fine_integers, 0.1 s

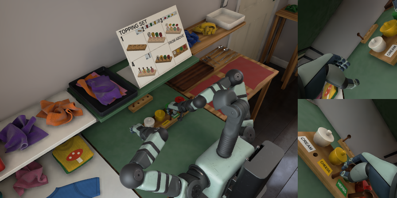R 469 -100 81, 19 -2 -98, 98 8 19, 3, tips 13 31 104, 18 45 105, 3 48 106, -11 41 102. L 447 169 134, 25 -3 -97, -96 9 -26, 45, tips 13 -11 105, 18 -68 105, 3 -68 105, -10 -69 102. Base. Camera -198 677 1165, 54 -49 -69, -68 -74 -1
46885,-10010,8097,20263,21856,1783,273,1313,3125,10429,1812,4514,10452,333,4802,10566,-1087,4113,10227,44697,16929,13379,-19960,21817,-2877,4460,1293,-1075,10486,1777,-6779,10545,349,-6812,10539,-1035,-6889,10226,0,0,0

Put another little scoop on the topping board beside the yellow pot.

46858,-9991,7905,20263,21861,1793,0,1257,4349,10007,1664,3955,10248,396,4006,10176,-1088,4107,10228,44699,16908,13385,-19958,21815,-2873,4440,1295,-1002,10437,1780,-6758,10544,344,-6865,10533,-1039,-6869,10224,-14,23,2
